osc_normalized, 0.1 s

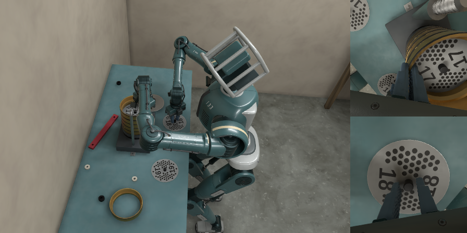R 269 -184 22, 0 0 -100, -76 -65 0, 26. L 423 -30 222, 1 -1 -100, 76 -65 1, 3. Base. Camera 265 1007 1353, 0 -67 -74, -100 -6 5

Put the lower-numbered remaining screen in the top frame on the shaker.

[0.001, -0.001, -0.005, 0.000, 0.000, 0.000, 0.52, 0.001, 0.002, -0.003, 0.000, 0.000, 0.000, 1.00, 0.000, 0.000, 0.000]
